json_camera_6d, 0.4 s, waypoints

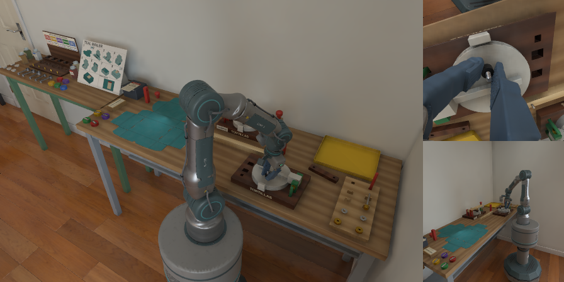R 234 138 1274, -6 68 73, -43 -68 60, 17. Base. Camera 987, -2 -78 -62
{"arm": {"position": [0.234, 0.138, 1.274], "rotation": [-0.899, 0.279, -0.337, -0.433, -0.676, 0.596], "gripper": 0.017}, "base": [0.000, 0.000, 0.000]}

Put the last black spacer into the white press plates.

{"arm": {"position": [0.234, 0.147, 1.281], "rotation": [-0.899, 0.288, -0.330, -0.435, -0.675, 0.596], "gripper": 0.000}, "base": [0.000, 0.000, 0.000]}
